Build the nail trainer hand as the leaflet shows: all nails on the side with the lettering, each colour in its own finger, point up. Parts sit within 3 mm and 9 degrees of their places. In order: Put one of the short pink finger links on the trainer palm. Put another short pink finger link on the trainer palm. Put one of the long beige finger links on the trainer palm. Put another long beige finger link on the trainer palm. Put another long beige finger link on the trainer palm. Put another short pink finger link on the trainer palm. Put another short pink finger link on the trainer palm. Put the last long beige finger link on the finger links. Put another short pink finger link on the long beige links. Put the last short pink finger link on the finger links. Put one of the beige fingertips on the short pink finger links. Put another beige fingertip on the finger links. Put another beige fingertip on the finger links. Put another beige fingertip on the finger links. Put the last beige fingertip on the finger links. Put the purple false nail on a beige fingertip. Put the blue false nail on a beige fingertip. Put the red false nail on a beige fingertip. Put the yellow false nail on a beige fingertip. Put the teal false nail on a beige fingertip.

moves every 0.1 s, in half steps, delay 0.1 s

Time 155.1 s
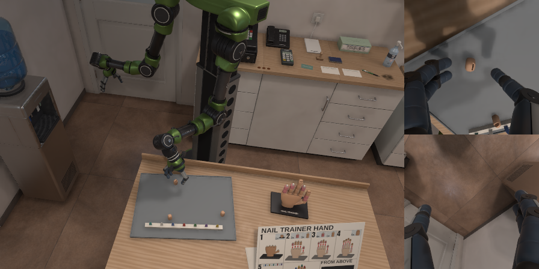C545 R370828687500600500427500432126t500425646i512574647m488574647e440764652 L488816486500600500584500446056t500537646i512464647m488464647e535768555

L502530501t500488500i500512500m500512500
L503526499t500488500i500512500m500512500
L503518499500500500500t500488500i500512500m500512500
L503512499
Lt500495498i500504499m500504499
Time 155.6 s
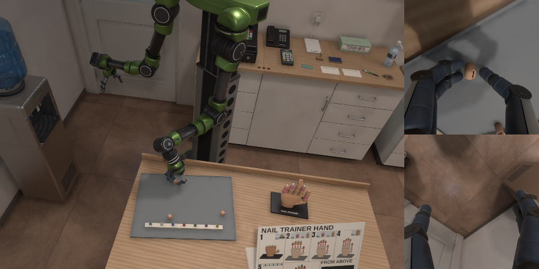C545 R370828687500600500427500432126t500425646i512574647m488574647e440764652 L488821486500600499584500446021t500519646i512481647m488481647e536768556

Lt500497500i500503500m500503500
Lt500496499i500503499m500503499
Lt500490497i500508498m500507498
Lt500485493i500512495m500512495
Lt500485493i500513495m500512495
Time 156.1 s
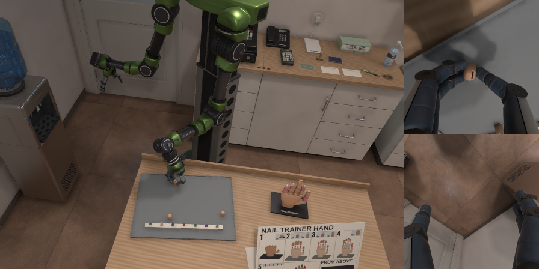C545 R370828687500600500427500432126t500425646i512574647m488574647e440764652 L488822486500600499584500446010t500513644i512486646m488485646e536768556

Li500513495m500513495
L502498501
L502490501m500513495
L503482499
L503474499
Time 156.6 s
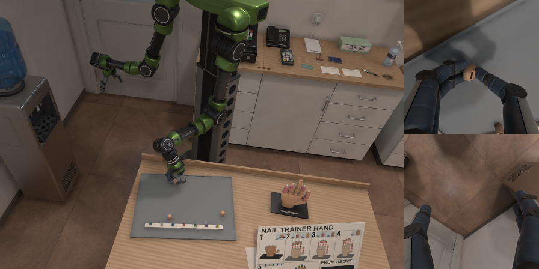C545 R370828687500600500427500432126t500425646i512574647m488574647e440764652 L488821486500600499584500446008t500512644i512486646m488486646e536768556

L503474499500498500500
L502480501500494500500
L503488499500488500500
L503494499502480501500
L501498498502472501500
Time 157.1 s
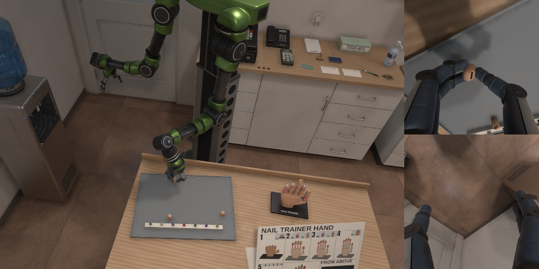C545 R370828687500600500427500432126t500425646i512574647m488574647e440764652 L488817486500600499586500450008t500512644i512486646m488486646e535768556

L494500488497464505500
L487502476492458509500
L475504459486450517500
L467504446481442524500
L461506437480428532500
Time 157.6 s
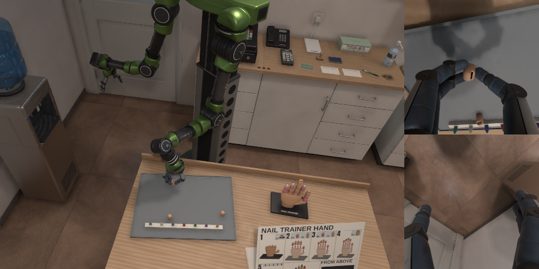C545 R370828687500600500427500432126t500425646i512574647m488574647e440764652 L485817481494600493597504478008t500512644i512486646m488486646e532767552

L459506436481418538500
L461506441486406544500
L465504452493400546500
L473502465500392546500
L484500477508386545500
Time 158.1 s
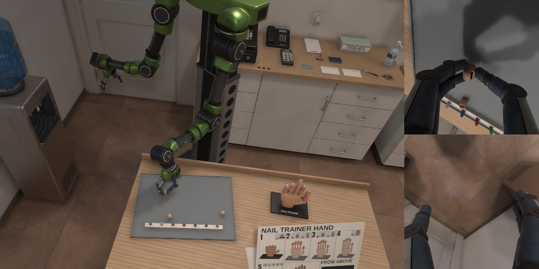C545 R370828687500600500427500432126t500425646i512574647m488574647e440764652 L476819468477593472586533540008t500512644i512486646m488486646e528765544

L497498491519384540500
L510496502527382535500
L528492512531384529500
L548488519535386524500
L576478521538388519500
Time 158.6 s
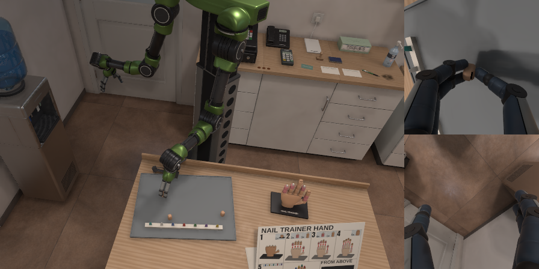C545 R370828687500600500427500432126t500425646i512574647m488574647e440764652 L477818467481592466513537592008t500512644i512486646m488486646e530765543

L600472521539388515500
L627464517536390511500
L647458512533390508500
L664452506527392507500
L673450503524394504500
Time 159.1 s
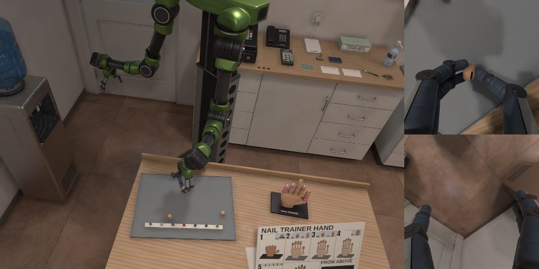C545 R370828687500600500427500432126t500425646i512574647m488574647e440764652 L502811471494598481434510575008t500512644i512486646m488486646e539767549

L679450502520398502500
L680450503519398501500
L679450505518398498500
L677448504517394497500
L676448495514390497500
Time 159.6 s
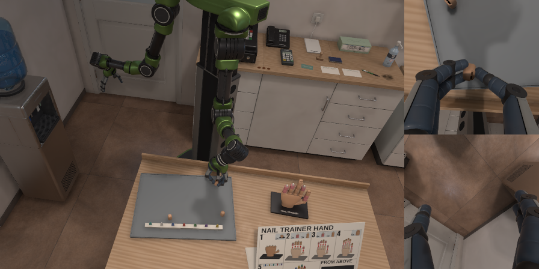C545 R370828687500600500427500432126t500425646i512574647m488574647e440764652 L540800472501600495400501507008t500512644i512486646m488486646e544768556

L675446482509386497500
L676446474505386496500
L676444466502388497500
L676444464501396496500
L674444462501404496500t500488495i500513495m500514495
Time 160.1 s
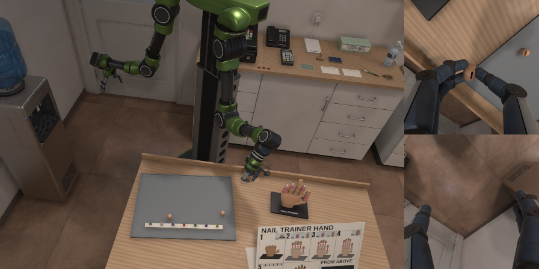C545 R370828687500600500427500432126t500425646i512574647m488574647e440764652 L578788469501600503428502430008t500512644i512486646m488486646e550767550

L668448465501416496500
L658450468501428496500
L639456472501444496500
L618462477501456496500
L590472482501468496500
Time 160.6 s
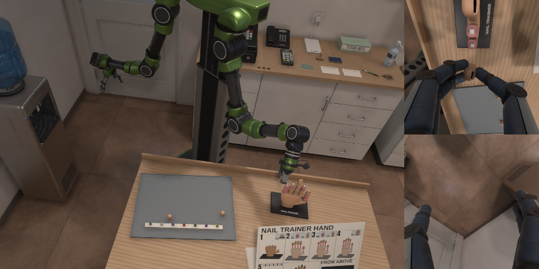C545 R371828687500600500427500432126t500425646i512574647m488574647e440764652 L611778462499600504477504403008t500512644i512487646m488487646e565762537

L565478487499478497500
L538486490499488497500
L522492496
hold
hold
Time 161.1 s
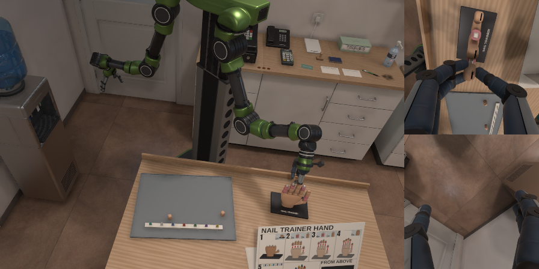C545 R371828687500600500427500432126t500425646i512574647m488574647e440764652 L623774460500600504491504401008t500512644i512487646m488487646e573758531

hold
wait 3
L498500503
hold
hold
hold
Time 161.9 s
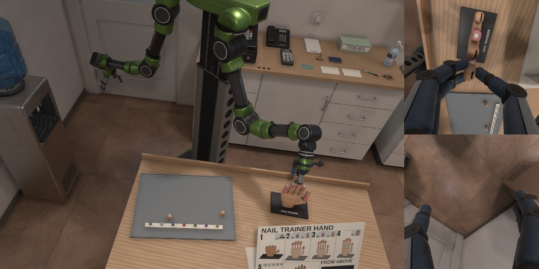C545 R371828687500600500427500432126t500425646i512574647m488574647e440764652 L622774460501600504490504401008t500512644i512487646m488487646e572758532

hold
L502498501
L503500502502498501500
L504502501504500501500
L503508499
L503514499504500501500
L502520501503500499500
L501522503
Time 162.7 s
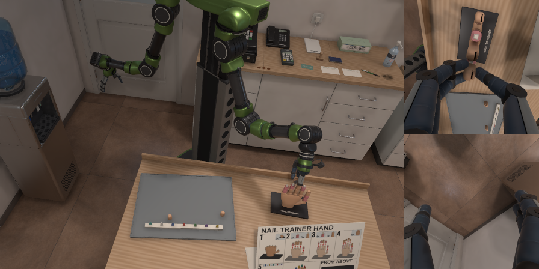C545 R371828687500600500427500432126t500425646i512574647m488574647e440764652 L623776460500600506491506401008t500512644i512487646m488487646e573758531

L501524503
L501524503
L502522501
L502518501
L502514501
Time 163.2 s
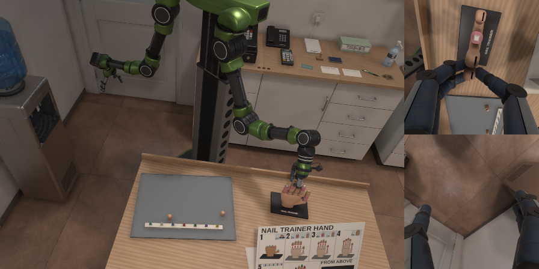C545 R371828687500600500427500432126t500425646i512574647m488574647e440764652 L623781460500600507490507401008t500512644i512487646m488487646e571759532

hold
hold
hold
L502500501t500494498i500506498m500507497
L502498501t500499500i500501500m500501500
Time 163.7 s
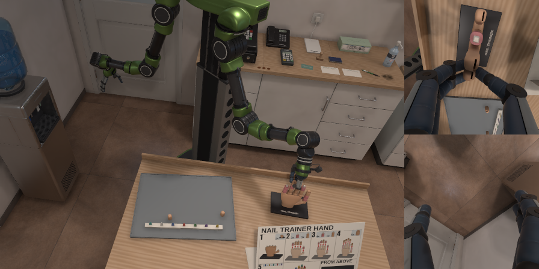C545 R371828687500600500427500432126t500425646i512574647m488574647e440764652 L623782460501600507490507401008t500512644i512487646m488487646e571759533

L502496501t500501500i500499500m500498500
L501490503t500502500i500497500m500497500
L501470503t500503500i500496500m500496500
L500446500t500509500i500492500m500492500
L497428501t500518500i500484500m500484500
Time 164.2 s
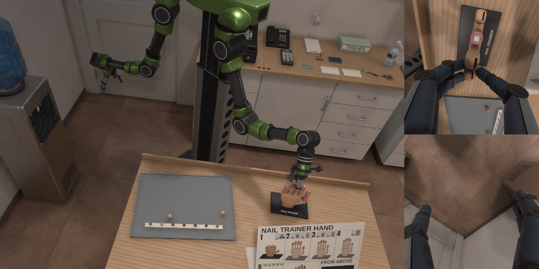C545 R371828687500600500427500432126t500425646i512574647m488574647e440764652 L623781460500600507490507401015t500515644i512484646m488483646e571759532

L488430499500502500500t500524501i500477500m500478500
L466458496500508500500t500520501i500480500m500480500
L439494490500516500500t500513500
L405534483500526500500t500506500m500494500
L378562476500538500500
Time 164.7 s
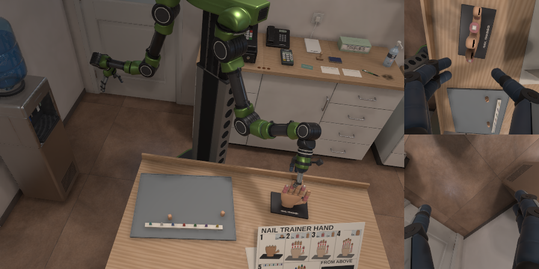C545 R371828687500600500427500432126t500425646i512574647m488574647e440764652 L618770459501600507486507401065t500542646i512459646m488459646e572757529

L358580473499552502500
L350588471499566502500
L346590474499580502500
L344592472499594502500
L345592471498606503500
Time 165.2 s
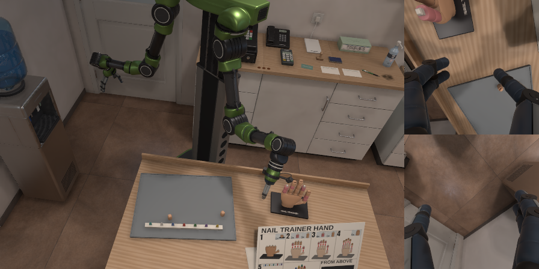C545 R370828687500600500427500432126t500425646i512574647m488574647e440764652 L588786452504600506448507415069t500544646i512458646m488457646e558763534

L347590472499614504500
L356584473499620504500
L370574473499622504500
L399558474497622505500
L427542469492618502500
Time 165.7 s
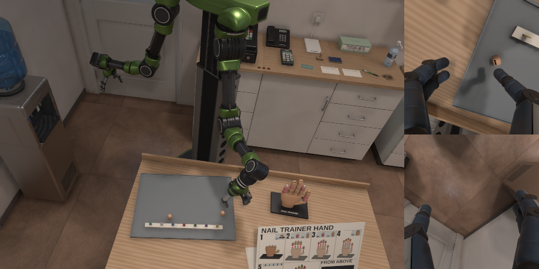C545 R371828687500600500427500432126t500425646i512574647m488574647e440764652 L555806445506600501402507483069t500544646i512458646m488457646e551762531

L458526449481612496500
L480516428469606493500
L495510419463604487500
L499508424465606481500
L500506440469612474500
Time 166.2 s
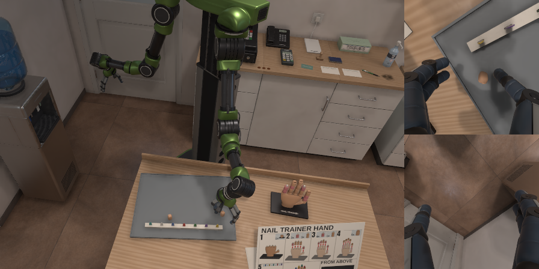C545 R371828687500600500427500432126t500425646i512574647m488574647e440764652 L546813433505598481422516561069t500544646i512458646m488457646e548757518

L502504455477616470500
L503500475487618466500
L503498492496618463500
L504496512506618463500
L503496527515616464500
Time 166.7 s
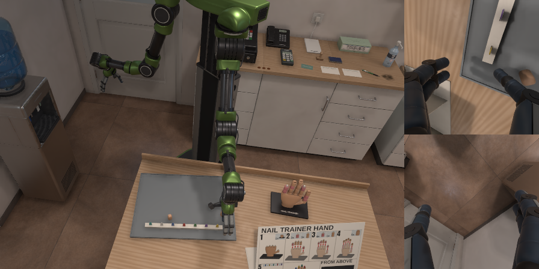C545 R371828687500600500427500432126t500425646i512574647m488574647e440764652 L546814423500593463501537593069t500544646i512458646m488457646e544754513

L504494544524610468500
L502492557531602473500
L501490566533590477500
L499490568532578481500
L500492560530564489500
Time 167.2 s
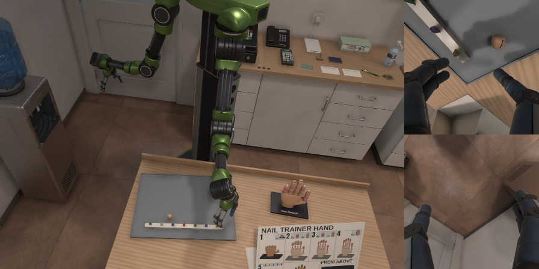C545 R371828687500600500427500432126t500425646i512574647m488574647e440764652 L546812432498598481575514564069t500544646i512457646m488457646e540756517

L499494550525550493500
L499496536517538497500
L498498523511528498500
L501504513506518499500
L500508507503510499500
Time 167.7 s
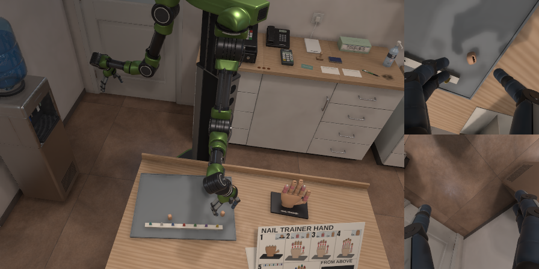C545 R371828687500600500427500432126t500425646i512574647m488574647e440764652 L546811442499600499594501533069t500544646i512457646m488457646e539759523

L501512503
L501514503
L502512501
L502508501
hold
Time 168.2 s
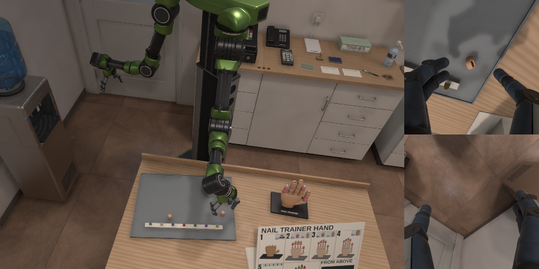C545 R371828687500600500427500432126t500425646i512574647m488574647e440764652 L545814443500600500596500529069t500544646i512457646m488457646e539760524

L502500501
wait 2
L502506501500496500500t500492500i500509500m500509500
L501514503500492500500t500488500i500512500m500512500
L501524503500488500500t500488500i500512500m500512500
L501528503500486500500t500488500i500512500m500512500
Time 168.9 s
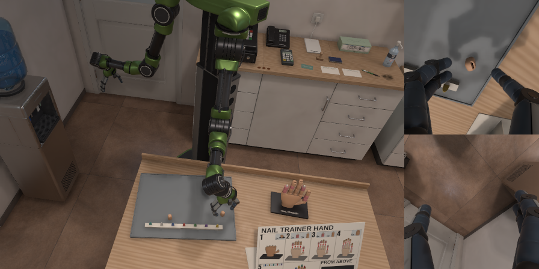C545 R371828687500600500427500432126t500425646i512574647m488574647e440764652 L545815443500600500595500530057t500538646i512464646m488464647e539760524

L502528501t500488500i500512500m500512500
L502524501500494500500t500488500i500512500m500512500
L502518501t500488500i500512500m500512500
L502512501t500497500i500501500m500502500
Lt500492497i500506498m500506498
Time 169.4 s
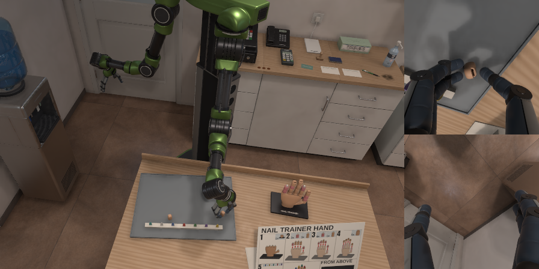C545 R371828687500600500427500432126t500425646i512574647m488574647e440764652 L545821443500600500593500537022t500520646i512481647m488481647e539759523

Lt500498500i500502500m500502500
Lt500492498i500506499m500506499
Lt500488495i500509497m500510497
Lt500484492i500512495m500513495
Lt500486493i500512495
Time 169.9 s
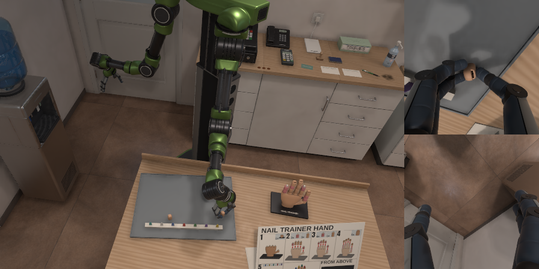C545 R371828687500600500427500432126t500425646i512574647m488574647e440764652 L545822443500600500593500537011t500513644i512485646m488485646e539759522

Lt500486494i500513495m500514494
L501496503t500487495m500513495
L501484503
L502470501m500512495
L502456497498500499500
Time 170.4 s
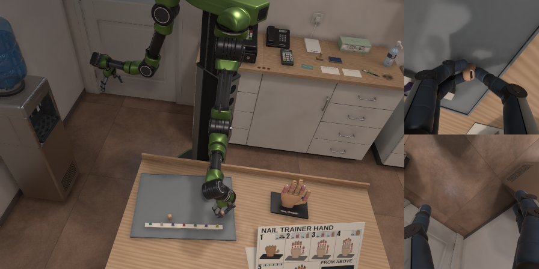C545 R371828687500600500427500432126t500425646i512574647m488574647e440764652 L545821444500600500593500537009t500512644i512486646m488487646e539759523

L502450494497500501500
L502458490494496501500
L503474485493490500500
L504490476489480502500
L504498466485470504500
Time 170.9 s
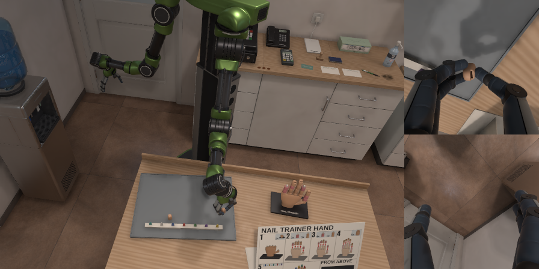C545 R371828687500600500427500432126t500425646i512574647m488574647e440764652 L546813442500600497592501539009t500512644i512486646m488487646e539759522

L505502455478456507500
L503506446473442511500
L502508441470424516500
L502506441468410522500
L501504450471398528500
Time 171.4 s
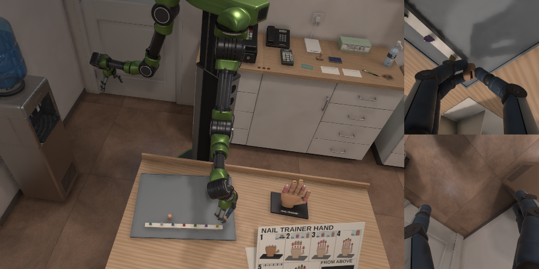C545 R371828687500600500427500432126t500425646i512574647m488574647e440764652 L546813431499598481573514567009t500512644i512486646m488487646e540756516

L500502461476390532500
L503500478485384536500
L508494491492380536500
L520484506499380536500
L534474518505380535500
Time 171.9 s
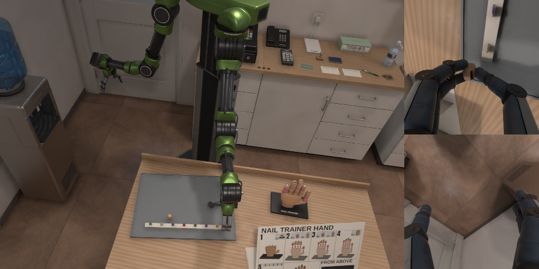C545 R371828687500600500427500432126t500425646i512574647m488574647e440764652 L546814423501593464495536593009t500512644i512486646m488487646e544754513

L558456528509382536500
L581442534509382536500
L608424541511384534500
L626412546511386530500
L641404553513390526500
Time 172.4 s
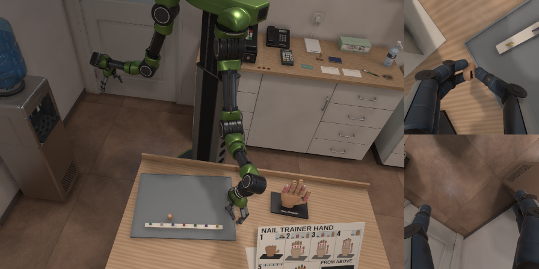C545 R371828687500600500427500432126t500425646i512574647m488574647e440764652 L560804428506596472417520552009t500512644i512486646m488487646e553757519

L646402560515394525500
L647402565515398520500
L646404570517402517500
L644404570518406513500
L644406566518410510500
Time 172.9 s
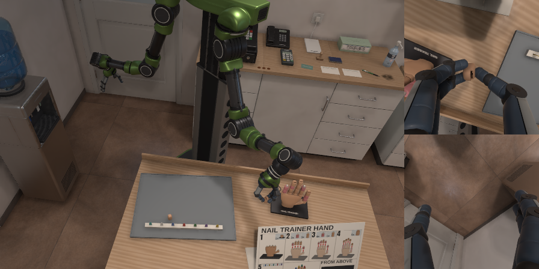C545 R371828687500600500427500432126t500425646i512574647m488574647e440764652 L590783442505599488403502476009t500512644i512486646m488487646e565757524

L644406558515416506500
L643408550512424504500
L632414541509436501500
L617428532506448502500
L589462523504464501500
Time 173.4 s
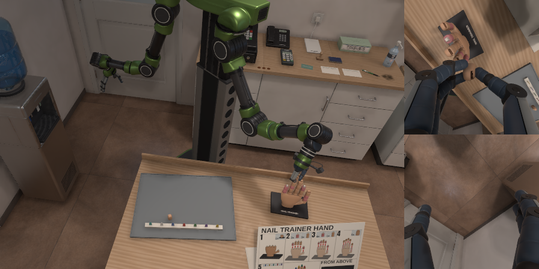C545 R371828687500600500427500432126t500425646i512574647m488574647e440764652 L621763454502600501435502424009t500512644i512486646m488487646e581750522

L562502519503476499500
L534550511
L517582507501494498500
L505592503
L501582503
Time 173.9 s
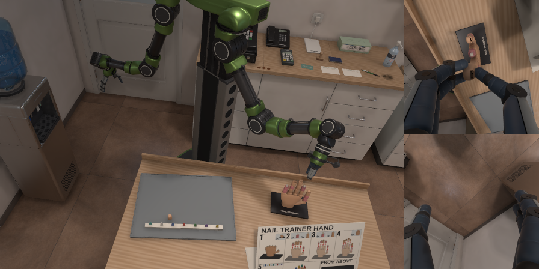C545 R371828687500600500427500432126t500425646i512574647m488574647e440764652 L634766458501600503449504414009t500512644i512486646m488487646e586748524

L501554503
L501528503
hold
hold
hold
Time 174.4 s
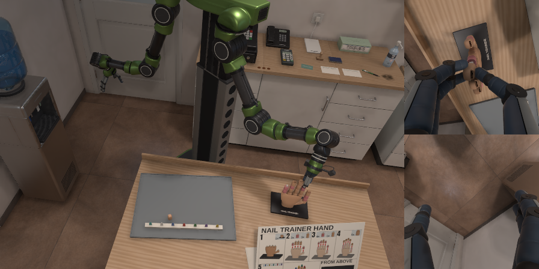C545 R371828687500600500427500432126t500425646i512574647m488574647e440764652 L635777458502600504450504414008t500512644i512486646m488487646e583751526

L500494500501494498500
L500490500502486497500
L498488499505476496500
L497490501505472496500
L498496499505476496500
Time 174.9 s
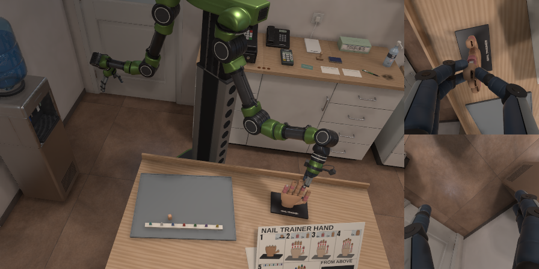C545 R371828687500600500427500432126t500425646i512574647m488574647e440764652 L635776458503600506458506409008t500512644i512486646m488487646e583751526

L499506502t500488495i500513495m500513495
L501510503501494498500
L501508503
hold
hold
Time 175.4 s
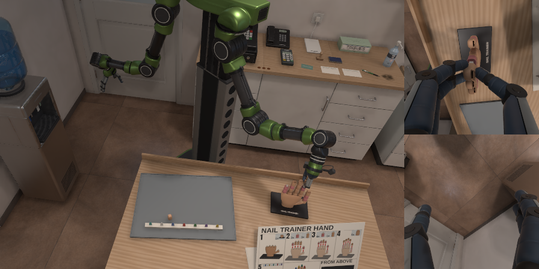C545 R371828687500600500427500432126t500425646i512574647m488574647e440764652 L634777458504600508466509406008t500512644i512486646m488487646e581752526

hold
L501500503500498500500
hold
L501504503502496501500
L502506501
L502512501
L502514501500498500500
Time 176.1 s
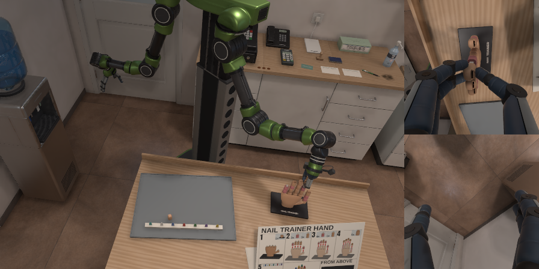C545 R371828687500600500427500432126t500425646i512574647m488574647e440764652 L634778458503600509468509406008t500512644i512486646m488487646e581752526

L501518503
L501518503
L501516503
L501514503
hold
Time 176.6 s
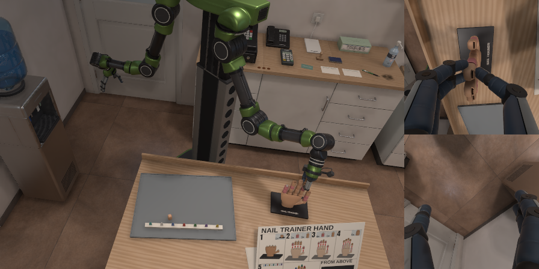C545 R371828687500600500427500432126t500425646i512574647m488574647e440764652 L634782458503600509469509405008t500512644i512486645m488487646e580753527

L500504500
hold
hold
L501504503
hold
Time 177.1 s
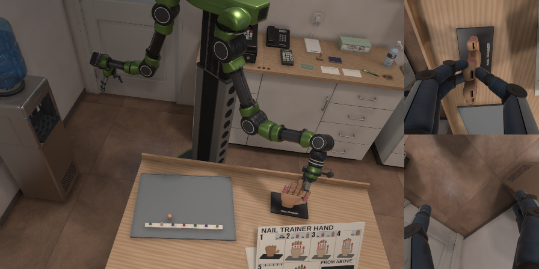C545 R371828687500600500427500432126t500425646i512574647m488574647e440764652 L634782458503600508469509405008t500512644i512486645m488487646e580753527

hold
L501500503t500491496i500510496m500509496
L501498503t500497499i500503499m500503499
L502496501t500501500i500499500m500499500
L502488501t500502500i500498500m500498500
L502462501t500503500i500497500m500497500
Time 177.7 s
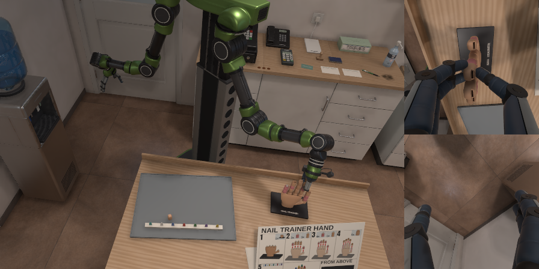C545 R371828687500600500427500432126t500425646i512574647m488574647e440764652 L634782458503600509469509405011t500514644i512486646m488486646e580753527

L499428502t500504500i500496500m500496500
L499400502t500513500i500487500m500486500
L496390502t500521501i500480501m500480501
L490404500500504500500t500524501i500477501m500477501
L478432500500508500500
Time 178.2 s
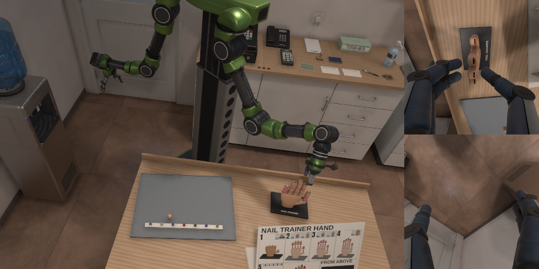C545 R371828687500600500427500432126t500425646i512574647m488574647e440764652 L634767458504600508469509405036t500527645i512473646m488474646e583750524

L461470497499514502500
L442502496499520502500
L420524493499530502500
L398538490499538502500t500501500
L375546487499546502500
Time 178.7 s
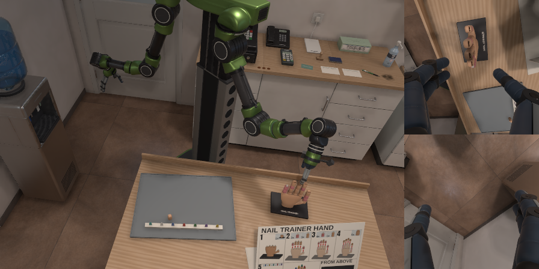C545 R371828687500600500427500432126t500425646i512574647m488574647e440764652 L625761456504600507458508410069t500543645i512457647m488458647e581750522

L357554486499552502500
L343558484498556503500
L336562484498558503500
L332562483499560504500
L330564482499562504500
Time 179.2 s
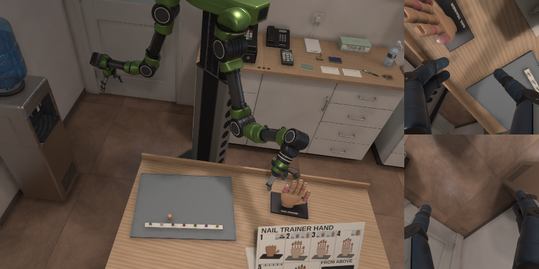C545 R371828687500600500427500432126t500425646i512574647m488574647e440764652 L594773452506600504427507432069t500544645i512457647m488458647e565758526

L330562482499562504500
L332564483499562504500
L330564482499562504500
L331564480498562506500
L330564482498562506500
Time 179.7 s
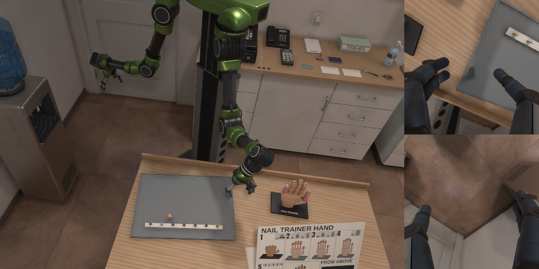C545 R371828687500600500427500432126t500425646i512574647m488574647e440764652 L556787447505600502404506473069t500544645i512457647m488458647e552762529

L331564480499562504500
L333562482499560504500
L334562480499560504500
L340558482501558506500
L349556483501554506500
